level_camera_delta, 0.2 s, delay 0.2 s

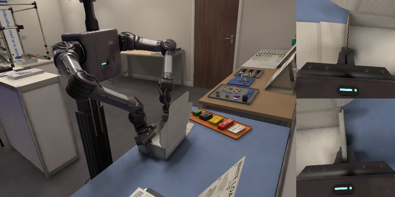R -25 652 849, 32 92 -22, -56 0 -83, 10. L 110 645 1052, 20 97 -14, -56 0 -83, 3. Base. Camera 675, -3 38 93, 100 7 0

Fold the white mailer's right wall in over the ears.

R502517499498500497499 L499505501500500500498 B500500500
